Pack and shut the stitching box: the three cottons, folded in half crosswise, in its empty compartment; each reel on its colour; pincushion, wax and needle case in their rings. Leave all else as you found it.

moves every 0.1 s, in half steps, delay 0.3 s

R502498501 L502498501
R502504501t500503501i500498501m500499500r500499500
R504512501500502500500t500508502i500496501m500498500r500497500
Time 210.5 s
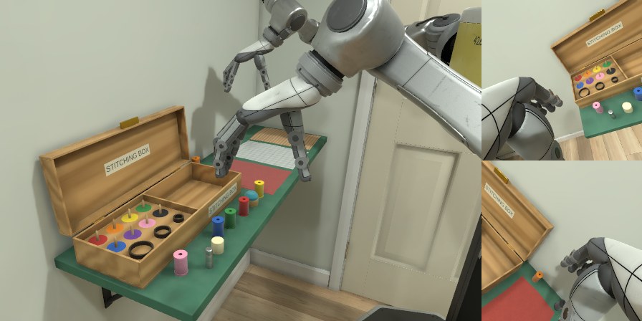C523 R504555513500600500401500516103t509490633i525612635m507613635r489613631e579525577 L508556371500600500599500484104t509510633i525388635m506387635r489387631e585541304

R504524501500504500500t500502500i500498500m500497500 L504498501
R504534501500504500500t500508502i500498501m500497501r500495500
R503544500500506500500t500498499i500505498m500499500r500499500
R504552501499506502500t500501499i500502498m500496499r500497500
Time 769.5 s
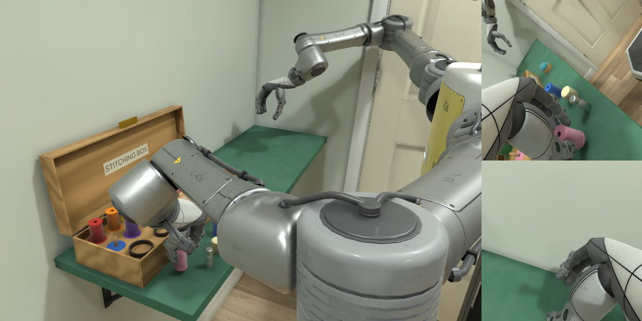C523 R523584551481598498424486564047t513519634i525582636m507582636r488583632e630516570 L471609392479596519447506415021t515468634i525433635m506430635r489436631e523545301

L506456505500470500500t500492498
L505460506500468500500t500492498m500506498e517464488
L504462508500468500500t500493498
L499470512500466500500t500491498i499503499
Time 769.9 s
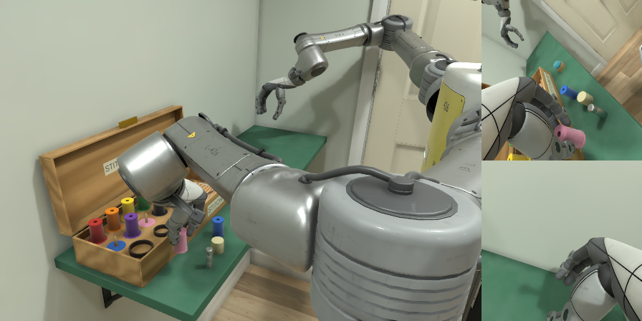C523 R523584551481598498424486564047t513519634i525582636m507582636r488583632e630516570 L471599393477596515462505408020t516468634i525433635m506430636r489437631e526538298

L492482517500466500500t500490497i499504499
L489492522502468501500t500491498i499503500
L486496525502468501500t500490498
L485498526500468500500t500489497i500505498m500507497
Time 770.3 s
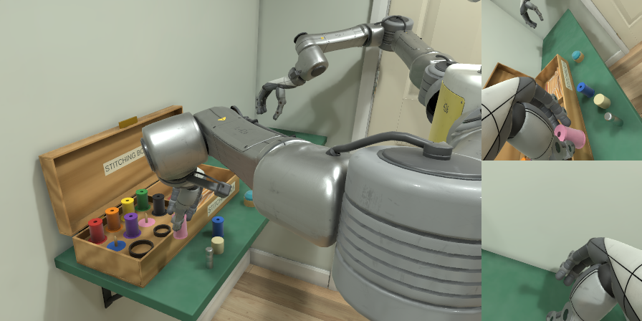C523 R523584551480598498424486564047t513519634i525582636m507582636r488583632e630516570 L470593396474596508486505401020t516468634i525433635m506430636r489437631e528533297

L485498526499468502500t500489497i500505498
L487498527499468502500t500489497
L485500526499466502500t500489497i499504499m500506498
L485500526500466503500t500489497
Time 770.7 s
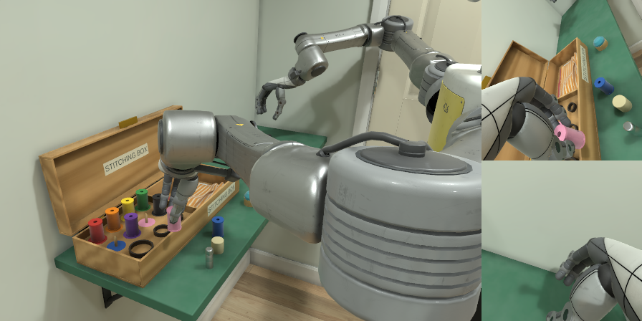C523 R523584551481598498424486564047t513519634i525582636m507582636r488583632e630516570 L467593401473596502510505401020t516468634i525433635m506430636r489437631e525535299

L483498525500466503500t500489497
L483498525500466500500t500489497
L483498525500468500500t500489497
L483498525499468502500t500489497
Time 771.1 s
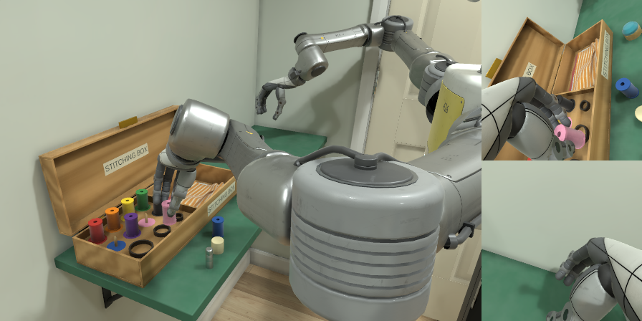C523 R523584551481598498424486564047t513519634i525582636m507582636r488583632e630516570 L463593406473596495534504406020t516468634i525433635m506430636r489437631e520539304

L483498525499466502500t499489497
L483498525499466502500t499489497e466516547
L483498525499468502500t499489497
L483500525499468502500t499489497
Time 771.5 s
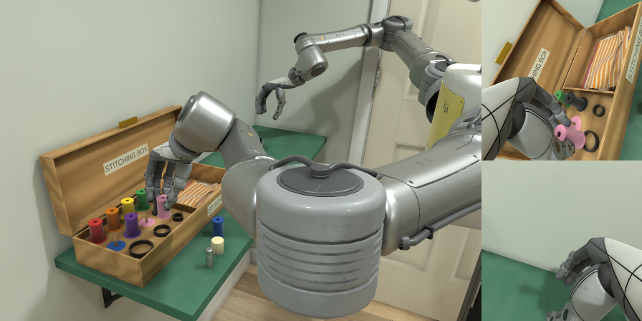C523 R523584551481598498424486564047t513519634i525582636m507582636r488583632e630516570 L459593412476596488556504418020t516468634i525433635m506430636r489437631e513544312

L482502524499466502500t499489497
L476502522499466502500t499489497i500504499
L471504518500468500500t499489497
L472508514500470500500t499489497
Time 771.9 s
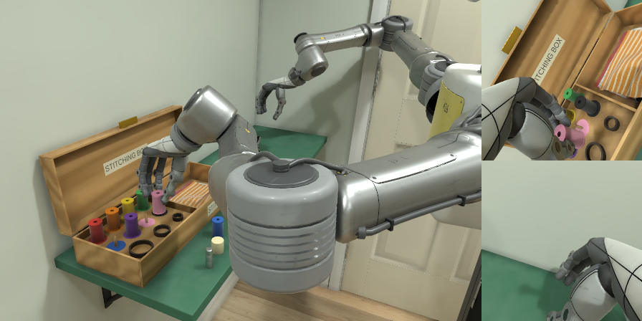C523 R523584551481598498424486564047t513519634i525582636m507582636r488583632e630516570 L455593417479596482575504434020t516468634i525433635m506430636r489437631e507547322

L476508512499474502500t499491498i499503500
L481504508499482502500t499490497i499503499
L488502506500488500500t499489497i499504499
L493502502500492500500t499491498i500503499
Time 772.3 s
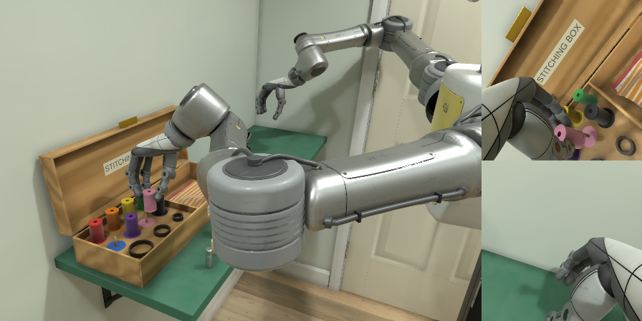C523 R523584551481598498424486564047t513519634i525582636m507582636r488583632e630516570 L449594420484596478588504452020t516468634i525433635m506430636r489437631e503550332

Lt499493498i500502499
Lt499493498
Lt499492498
Lt499492498i499501500m500505498
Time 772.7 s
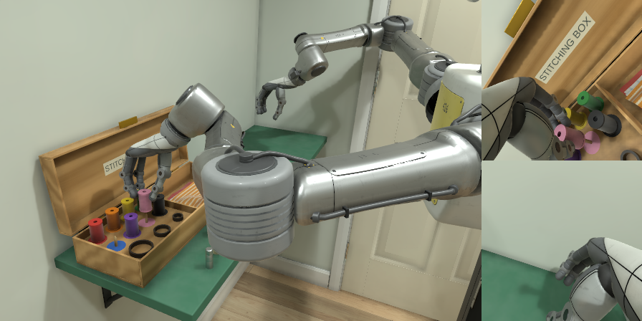C523 R523584551480598498424486564047t513519634i525582636m507582636r488583632e630516570 L447595421486596477591503458020t515468634i525433635m506430636r489437631e502551336

L501500498t499492498
L501504498t499492498
L501508498t499492498
L501508498t499492498
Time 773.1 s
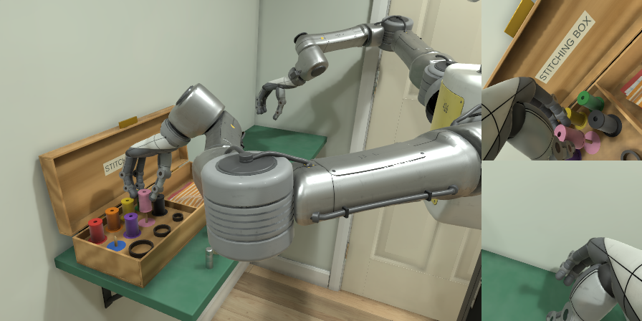C523 R523584551480598498424486564047t513519634i525582636m507582636r488583632e630516570 L447595421486596477591503458021t515468634i525432635m506430636r489437631e502551336

L501508498t499492498m500506498
L501508498t499492498
L501508498t499492498
L501508498t498492498
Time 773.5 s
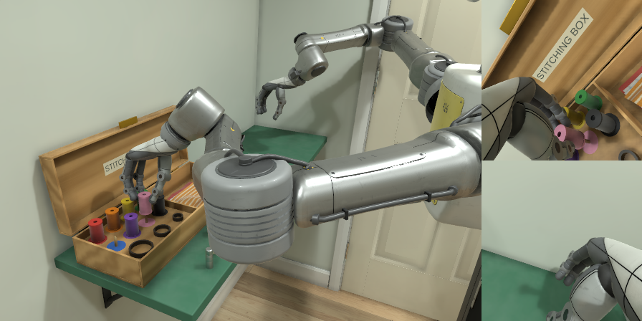C523 R523584551480598498424486564047t513519634i525582636m507582636r488583632e630516570 L447597422486596477591503458021t515468634i524432635m506430636r489437631e502552336

L501508498t498492498e498502506
L501508498t498492498e500498500
L501508498t498492498
L504508498t498492498
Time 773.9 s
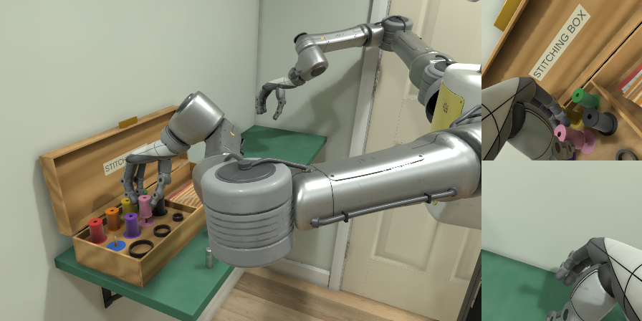C523 R523584551480598498424486564047t513519634i525582636m507582636r488583632e630516570 L447599422486596477591503458021t515468634i524432635m506430636r489437631e502553336

L504508498t498492498
L501508498t498492498
L500510497t498492498
L501510498t498492498
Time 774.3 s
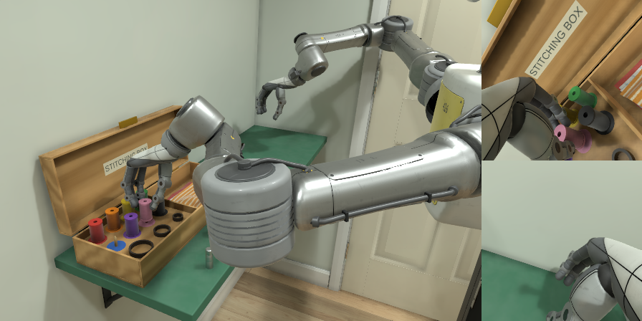C523 R523584551480598498424486564047t513519634i525582636m507582636r488583632e630516570 L447601422486596477591503458021t515468634i524432635m506430636r489437631e502554336

L501506498t498492498
Lt498491498i500503500
L501504498t498490497i500503499
Lt498488497i500504499m500506497
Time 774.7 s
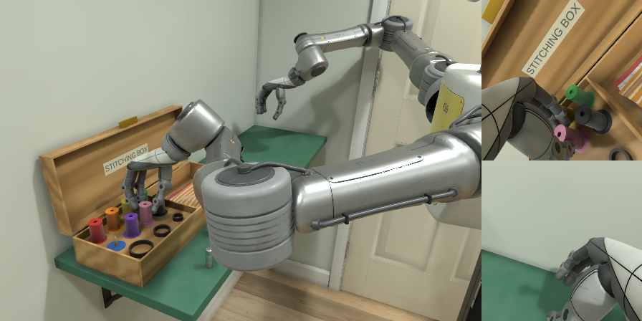C523 R523584551480598498424486564047t513519634i525582636m507582636r488583632e630516570 L447603422485596477591504458020t515469634i524433635m506431636r489437631e502555336

Lt498488497i500503499
Lt498488497
Lt498488497
Lt499492498i500501499m500503499
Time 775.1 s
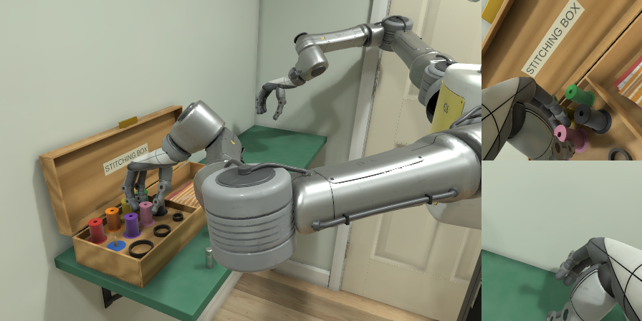C523 R523584551480598498424486564047t513519634i525582636m507582636r488583632e630516570 L447603422485596477591504458020t515469634i525434635m506431635r489437631e502555336

L502500497t500498500i500501500m500501500
Lt500501500i500499500m500499500
L502498497r500499500
L502496497t500499500
L502492497t500499500
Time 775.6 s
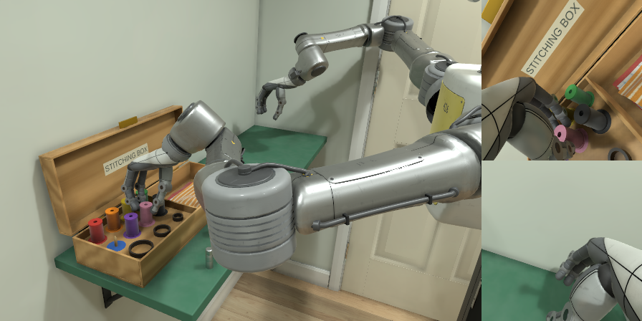C523 R523584551480598498424486564047t513519634i525582636m507582636r488583632e630516570 L447603422485596477591504458021t515470634i525433635m506431635r489437631e502555336

L501488498t500501500i500498500m500498500r500497500
L501482498t499505499i500494500m500494500r500493500
L501476498i500493500r500491500
L501466498t500502500m501497500r500491500
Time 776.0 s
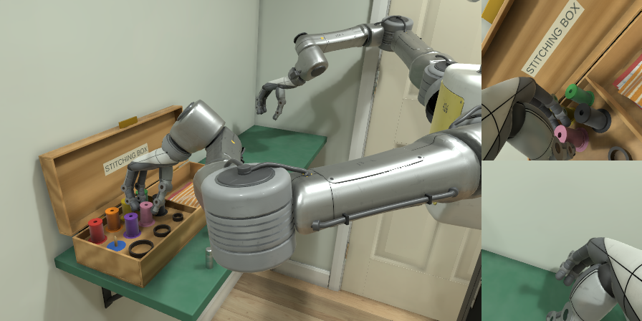C523 R523584551481598498424486564047t513519634i525582636m507582636r488583632e630516570 L447602421485596477591504458023t515471635i525432635m506430635r489436631e502554336

L501464498
L501476498
hold
hold
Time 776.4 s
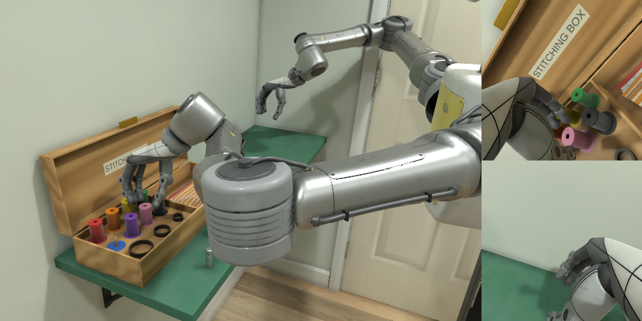C523 R523584551480598498424486564047t513519634i525582636m507582636r488583632e630516570 L447597421485596477591504458034t514475634i525425635m506424635r489425631e502551336

hold
hold
L514498498
L526498499i500499500
L540498500
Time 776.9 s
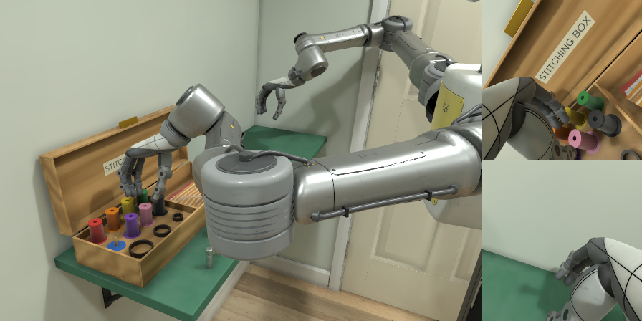C523 R523584551480598498424486564047t513519634i525582636m507582636r488583632e630516570 L447595421486596477591503458033t514474634i525425635m507424635r489424631e502551336

L551496499t500501500m500499500r500499500
L557496501502496501500
L557498501503490500500e498500506
L549502502506480499500
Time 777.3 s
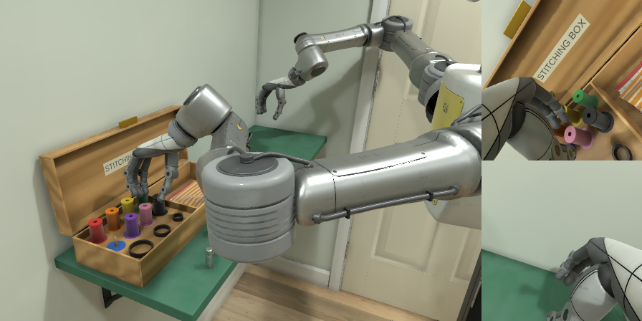C523 R523584551481598498424486564047t513519634i525582636m507582636r488583632e630516570 L454595422485596477591504458034t514474634i525424635m507424635r489424631e502551334

L539502505507472500500i500499500
L535504507507470500500
L534504505510468500500
L535504504510468500500
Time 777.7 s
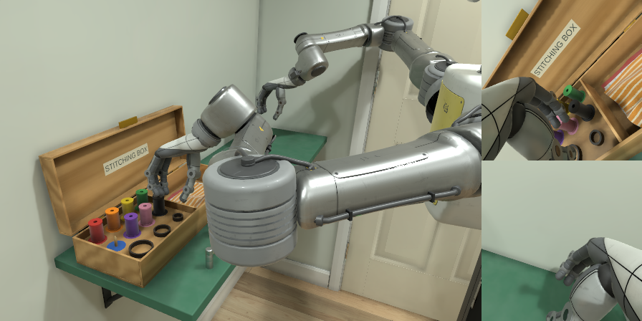C523 R523584551480598498424486564047t513519634i525582636m507582636r488583632e630516570 L464595422487597479594506468035t514475634i525424635m507423635r489423631e502553336

L535504504508468499500t500501500e491502531
L534504505507468500500e490486530
L535504507509468502500e490478530
L535504504509468502500e490478533
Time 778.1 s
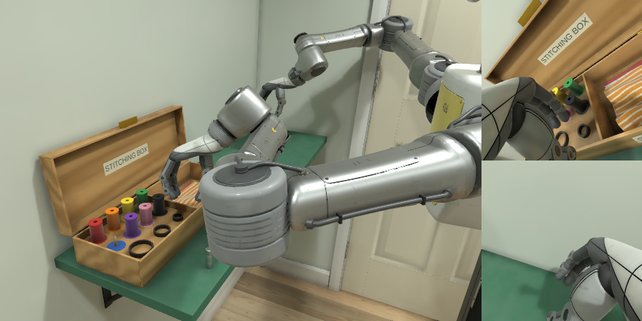C523 R523584551481598498424486564047t513519634i525582636m507582636r488583632e630516570 L472596424491598484599508491035t514475634i525423635m507423635r489423631e501556341

L535504504508468499500m500499500r500499500e491480528
L535504504508468499500e492482534
L532504504510468500500e493476530
L530508503509470502500e493474532
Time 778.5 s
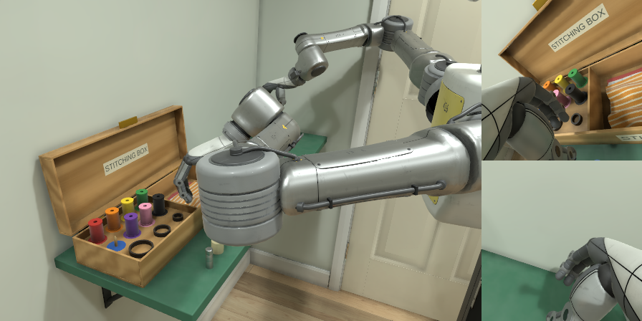C523 R523584551481598498424486564047t513519634i525582636m507582636r488583632e630516570 L479598425493599489598509515036t514476634i525423635m507423635r489423631e499552347

L527514501507470500500e494472531
L518518499507472500500e496474522
L511520496504478501500e495478519
L506520495502484501500e496486515
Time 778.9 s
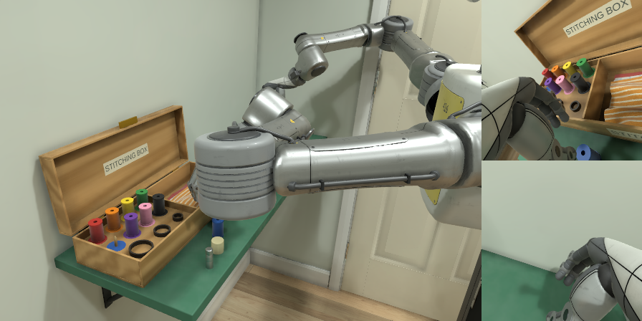C523 R523584551481598498424486564047t513519634i525582636m507582636r488583632e630516570 L486600427494600494592508538037t514476634i525423635m507422635r489422631e497546353

L502514497502490501500e497486510
L502522497e498488506
L501528498e498484509
L501532498e499482514
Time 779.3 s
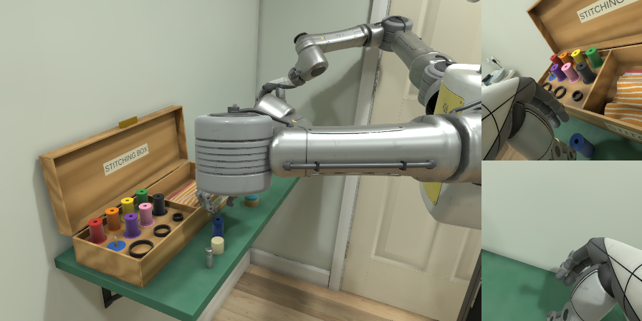C523 R523584551480598498424486564047t513519634i525582636m507582636r488583632e630516570 L487604427494600496585507552037t514476634i525423635m507422635r489422631e497542356

L501528498e499480514
L502524497e500496510
Re493498500 L501520496e502508504
L500514497
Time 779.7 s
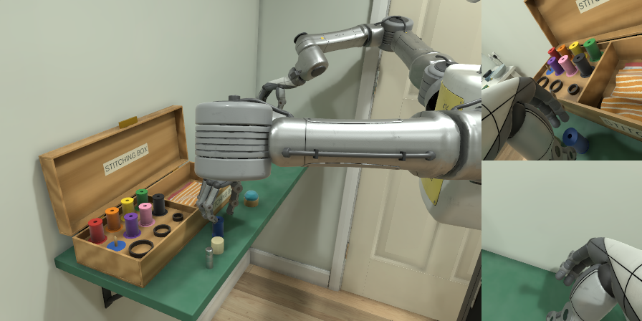C523 R523584551480598498424486564047t513519634i525582636m507582636r488583632e630516570 L488610427494600496585507552037t514476634i525423635m507422635r489422631e497539359

L501510498
hold
hold
hold
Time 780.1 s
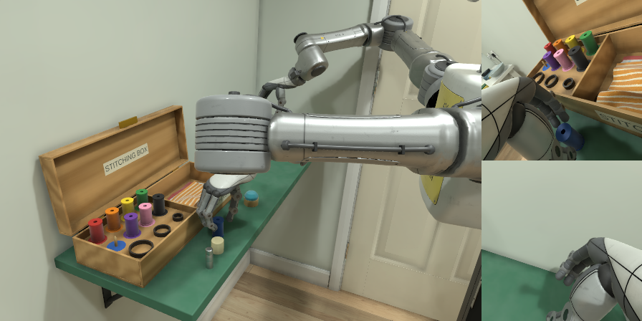C523 R523584551480598498424486564047t513519634i525582636m507582636r488583632e630515570 L487615427494600496585507552037t514476634i525423635m507422635r489422631e497540359

L500500497t500499500i500499500r500502500
Lt500495499i499501500m500501500r500504500
L497500498t500498500i500500501r500501500
Lt501496500i500504500m500504500r500503500
Li500507500m500507500r500505500
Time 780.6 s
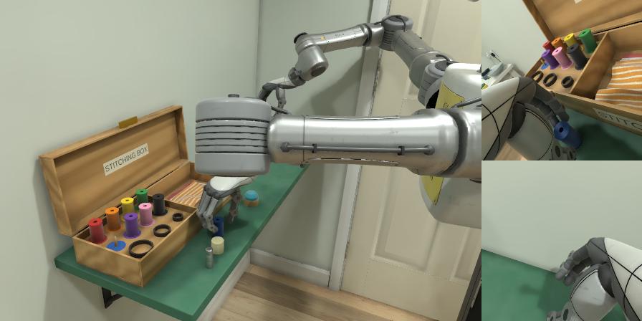C523 R523584551480598498424486564047t513519634i525582636m507582636r488583632e630515570 L487615427494600496585507552036t514475634i525423635m507422635r489423631e497540359

Lt501496500i500505500m500507500
Lt501497500i500505500m500505500r500505500
Lt501497500i500505500m500504500r500504500
Lt500498499i500501499m500501499r500505500
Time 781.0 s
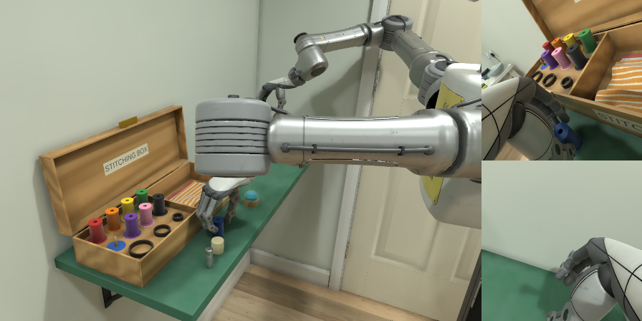C523 R523584551480598498424486564047t513519634i525582636m507582636r488583632e630515570 L487615427494600496585507552026t515471634i525428635m507428635r489428632e497540359

Lt500494498i499502499m500502499
Lt501491498i499503499
Lt500492498m500503499
Lt500494499r500501500
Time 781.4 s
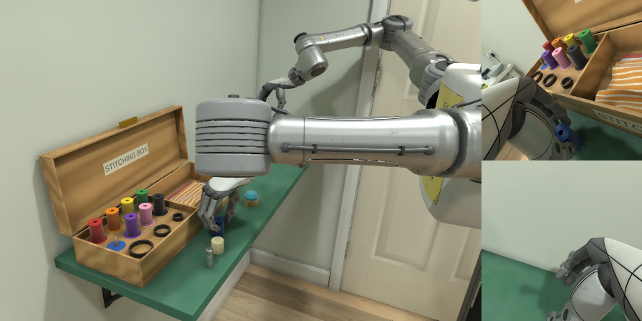C523 R523584551480598498424486564047t513519634i525582636m507582636r488583632e630515570 L487615427494600496585507552022t515470634i525431635m507430635r489434632e497540359

Lt500494499m500504499
Lt500494499
Lt500494499
L501496498t500494498
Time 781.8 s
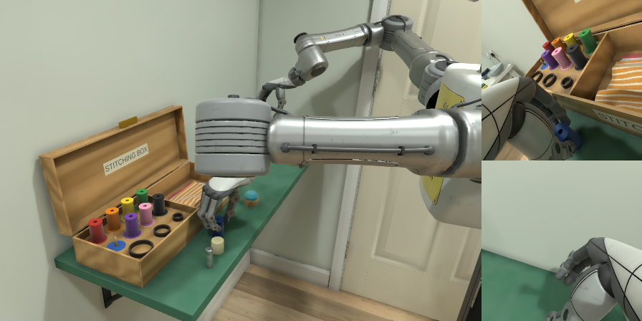C523 R523584551480598498424486564047t513519634i525582636m507582636r488583632e630515570 L487615427494600496585507552021t515468634i525431635m507430635r489435631e497540359

L501488498t500494498e501484506
L501476498t500494498e500464503
L502460497t500494499e503450502
L499448494t500494499e505450496
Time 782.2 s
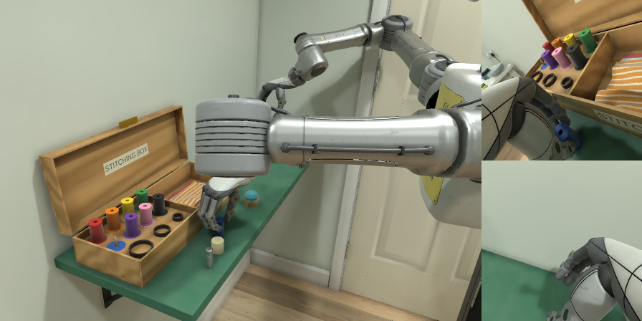C523 R523584551480598498424486564047t513519634i525582636m507582636r488583632e630516570 L487615427494600496585507552021t515469634i524432635m507430636r489436631e497539359

L494440488t500494499e508452483
L486434479t500493499
L479436471t500493499
L475442466t500493498
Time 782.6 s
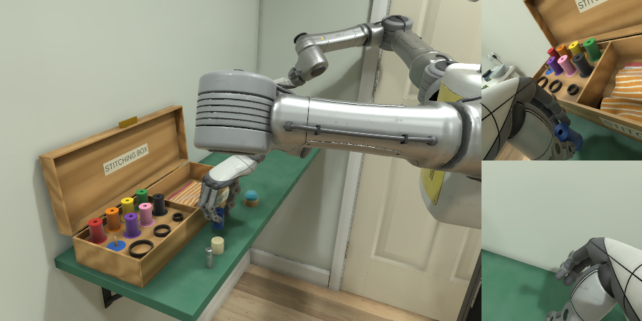C523 R523584551480598498424486564047t513519634i525582636m507582636r488583632e630516570 L487606426494600497585507552021t515469634i524432635m507430636r489436631e498528358

L465456463t499494498
L455472460500502500500t499494498
L446486459t499494498
L442494458500504500500t499494499
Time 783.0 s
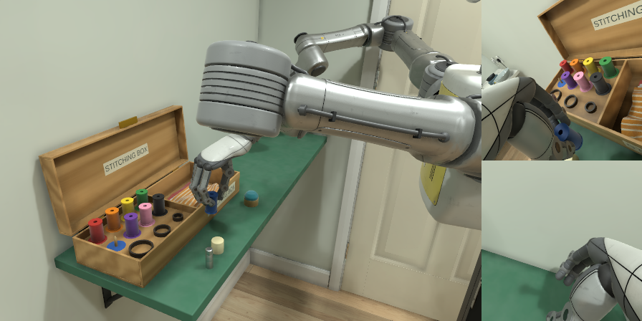C523 R523584551480598498424486564047t513519634i525582636m507582636r488583632e630516570 L482594420494600497585507552021t515469634i524432635m507430636r489436631e501521349

L440498457500504500500t499493498e511500463
L440498457500504500500t499492498i500503499
L442498458500504500500t499490498i500504499m500504498
L440500457500504500500t499490498
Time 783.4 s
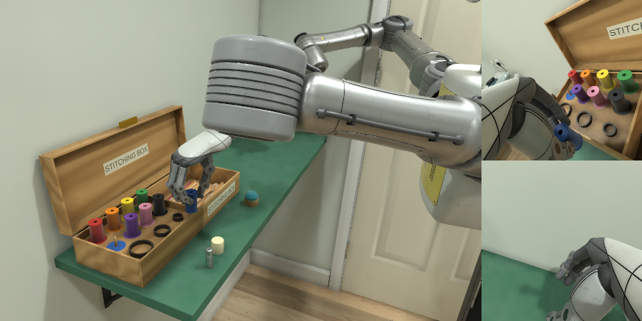C523 R523584551480598498424486564047t513519634i525582636m507582636r488583632e630516570 L470591412495600497586506550021t515469634i524432635m507430636r489436631e503521339

L439498458500504500500t499490498i500505499m499505498r500501500
L439500461t499490497
L437504470502502501500t499490497m500506498
L436508479t499490497
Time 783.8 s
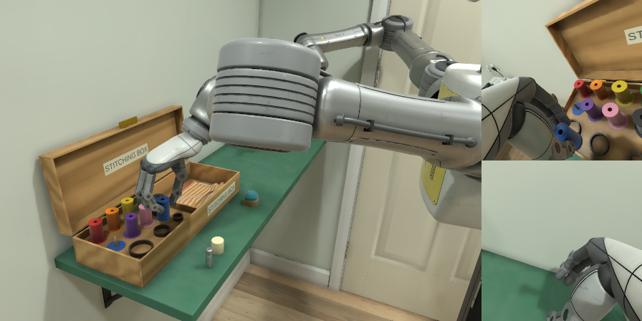C523 R523584551480598498424486564047t513519634i525582636m507582636r488583632e630516570 L456591404496600496588505548021t516468634i525432635m507430635r489436631e505522333

L444512490t499491498
L456514499t499490498
L470512503t499490498
L483508502t499490497
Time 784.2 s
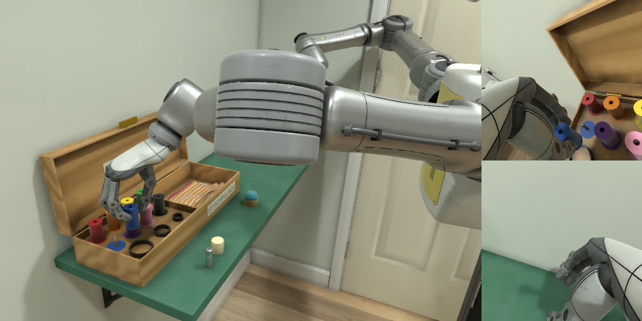C523 R523584551480598498424486564047t513519634i525582636m507582636r488583632e630516570 L443592398497600497588505547020t516468634i526432635m507431635r489437631e505524332

L493504502t499490497
Lt499490497
Lt499490497
Lt499490497
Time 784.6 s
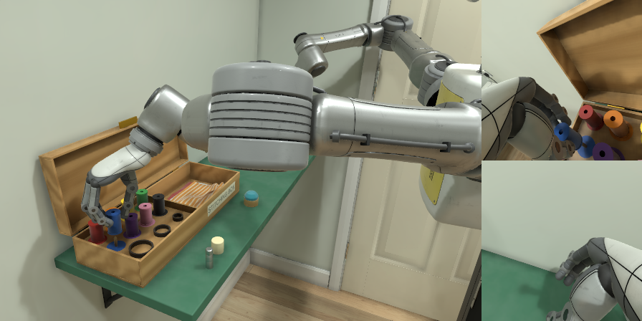C523 R523584551480598498424486564047t513519634i525582636m507582636r488583632e630516570 L437595398496600497588505547020t516468634i526432635m507431635r489437631e504526334

Lt499490497
L502502497t499490498
L504506498t499490498
L504508498t499490498
L501508498t499490497
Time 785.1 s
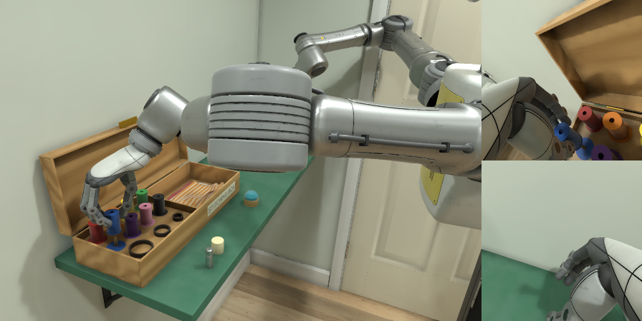C523 R523584551480598498424486564047t513519634i525582636m507582636r488583632e630516570 L436595399496600497588505547020t516468634i526432635m507431635r489437631e504527334

L501508498t499490497
L501508498t499490497
L503508500t499490497
L501508498t499490497
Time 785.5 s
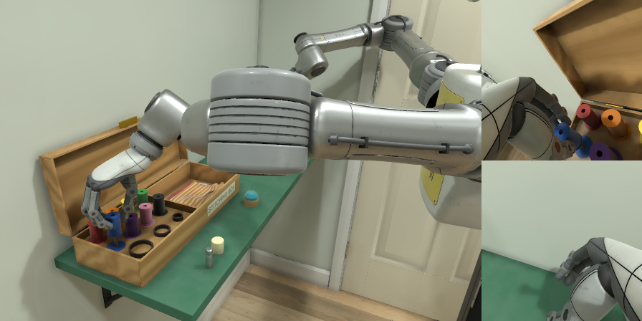C523 R523584551480598498424486564047t513519634i525582636m507582636r488583632e630516570 L437597398496600497588505547020t516468634i526432635m507431635r489437631e503528334

L501510498t499490497
L502510497t499490498
L504510498t499490498
L503508500t499490498
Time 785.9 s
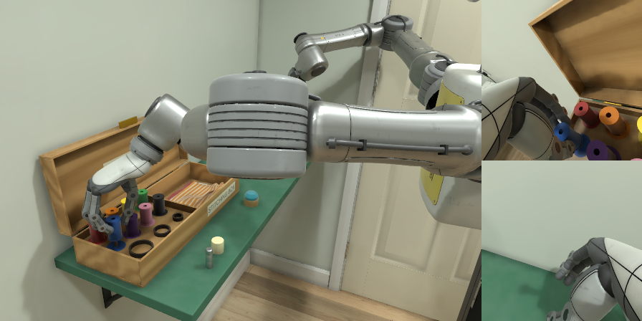C523 R523584551480598498424486564047t513519634i525582636m507582636r488583632e630516570 L437599398496600497588505547020t516468634i526432635m507431635r489437631e503529334

L501510498t499490497
L501510498t499490497
L501508498t499490497
L501506498t499490497
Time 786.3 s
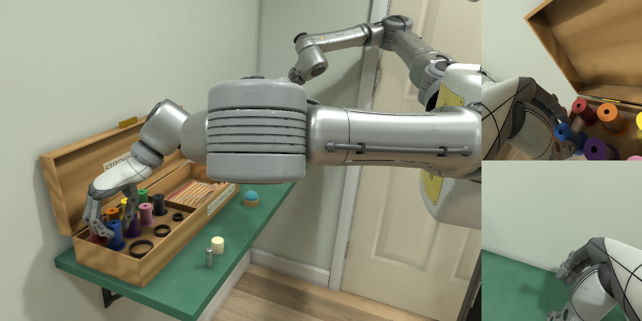C523 R523584551480598498424486564047t513519634i525582636m507582636r488583632e630516570 L437602399496600497588505547020t515468634i526432635m507431635r489437631e503530334

L501504498t499490497
Lt499490497
Lt499490498i498505499m500505499
Lt499490498
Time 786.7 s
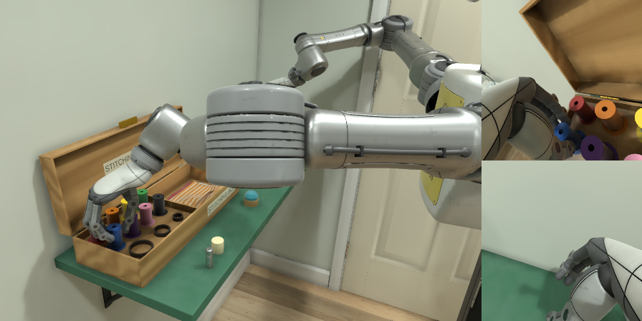C523 R523584551480598498424486564047t513519634i525582636m507582636r488583632e630516570 L437604398496600497588505547020t516468634i526432635m507431635r489437631e503532335

Lt499492498i499504499m500504499
Lt500497499i500501499m500501499
Lt500500499i501500500m500500499
Lt500501500i501499500m500499500r500499500
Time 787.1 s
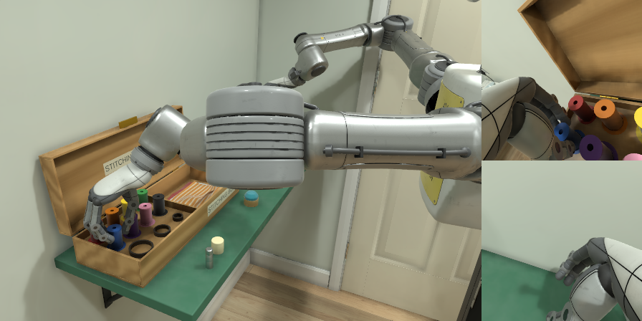C523 R523584551480598498424486564047t513519634i525582636m507582636r488583632e630516570 L437604398496600497588505547020t515468634i525432636m507431636r489437631e503532335

Lm500499500r500498500
Li500499500m500499500r500498500
Lt500501500i500499500
Lt499503500i500496500m500496500r500496500
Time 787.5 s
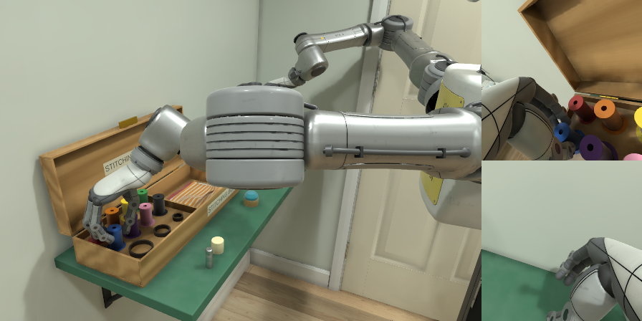C523 R523584551480598498424486564047t513519634i525582636m507582636r488583632e630516570 L437604398496600497588505547023t515470634i526431635m507430635r489436631e503532335

hold
L503496500i499496500r500494500
Lr500493500
L501498498
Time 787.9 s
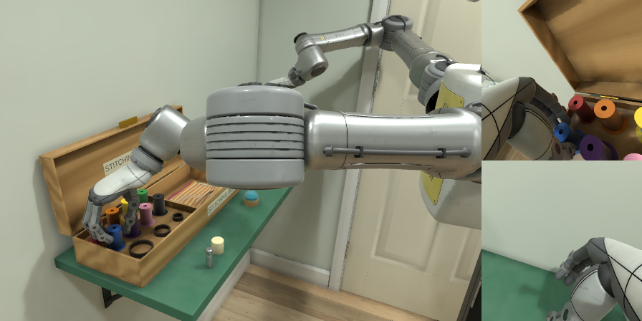C523 R523584551480598498424486564047t513519634i525582636m507582636r488583632e630516570 L437604398496600497588505547028t515472634i526428635m507427635r489433631e503532335

hold
L501498498
L501492498
L501482498
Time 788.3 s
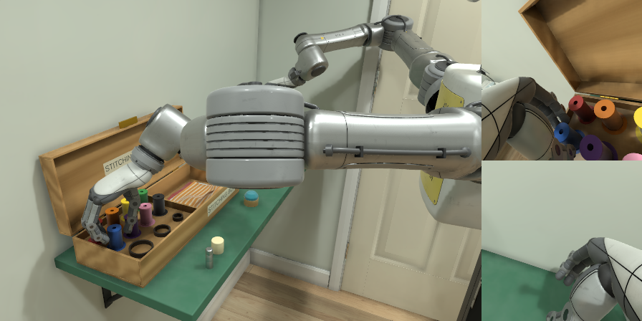C523 R523584551480598498424486564047t513519634i525582636m507582636r488583632e630516570 L437604398496600497588505547031t515473634i525425635m507425635r489425631e503532335

L504474498
L503464500
L501460498
L501472498
